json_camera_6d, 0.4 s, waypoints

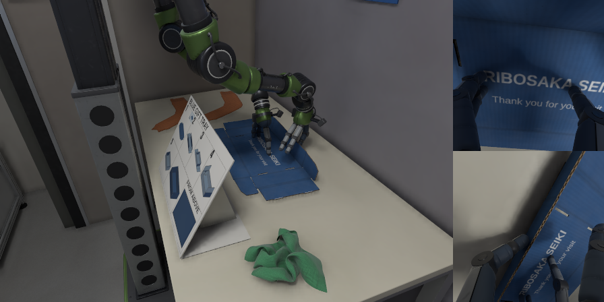R 264 -20 1092, -10 91 40, -67 24 -71, 89, tips 0 -8 142, 12 97 134, -12 101 130. L 144 -34 1187, 4 84 54, 26 51 -82, 125, tips 0 72 145, 12 -70 147, -12 -71 146. Base. Camera 625, -4 -85 -53
{"right": {"position": [0.264, -0.020, 1.092], "rotation": [0.741, 0.335, -0.583, -0.665, 0.242, -0.707], "gripper": 0.089, "thumb": [0.000, -0.008, 0.142], "index": [0.012, 0.097, 0.134], "middle": [-0.012, 0.101, 0.130]}, "left": {"position": [0.144, -0.034, 1.187], "rotation": [0.965, -0.171, 0.199, 0.259, 0.512, -0.819], "gripper": 0.125, "thumb": [0.000, 0.072, 0.145], "index": [0.012, -0.070, 0.147], "middle": [-0.012, -0.071, 0.146]}, "base": [0.000, 0.000, 0.000]}

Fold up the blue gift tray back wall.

{"right": {"position": [0.269, -0.018, 1.094], "rotation": [0.741, 0.334, -0.582, -0.664, 0.240, -0.708], "gripper": 0.088, "thumb": [0.000, -0.006, 0.141], "index": [0.012, 0.100, 0.131], "middle": [-0.012, 0.101, 0.130]}, "left": {"position": [0.142, -0.028, 1.192], "rotation": [0.965, -0.168, 0.201, 0.260, 0.510, -0.820], "gripper": 0.125, "thumb": [0.000, 0.072, 0.145], "index": [0.012, -0.071, 0.147], "middle": [-0.012, -0.069, 0.147]}, "base": [0.000, 0.000, 0.000]}
